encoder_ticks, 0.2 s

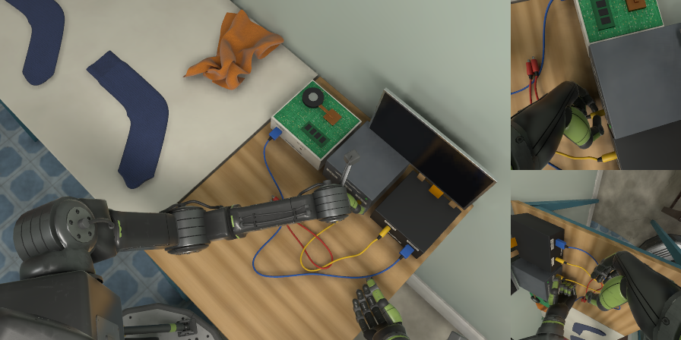R joints 54 -1 -40 41 74 -72 93, 573 102 101, -19 97 -15, 19 -11 -97, 26, tips 15 26 124, 21 67 125, 4 67 126, -12 68 122, -28 70 109. L joints 30 9 -5 76 -2 -91 147, 597 291 29, 69 -18 -70, 50 -58 64, 1, tips 17 -34 107, 18 -55 110, 7 -45 62, -10 -43 56, -22 -42 51. Torso joints 472. Base. Camera 301 -54 1294, 6 35 -93, 98 -17 0
2664,2034,1589,2519,2889,1226,3101,26,15,26,124,21,67,125,4,67,126,-12,68,122,-28,70,109,2395,2146,1988,2910,2025,1012,3720,1,17,-34,107,18,-55,110,7,-45,62,-10,-43,56,-22,-42,51,472,0,0,2048

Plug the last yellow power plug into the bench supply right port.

2665,2033,1589,2516,2889,1226,3100,26,15,26,125,21,68,126,4,68,126,-12,68,122,-28,70,109,2396,2146,1988,2908,2025,1014,3720,6,18,-30,107,18,-59,109,6,-45,62,-10,-43,56,-22,-42,51,472,0,0,2048
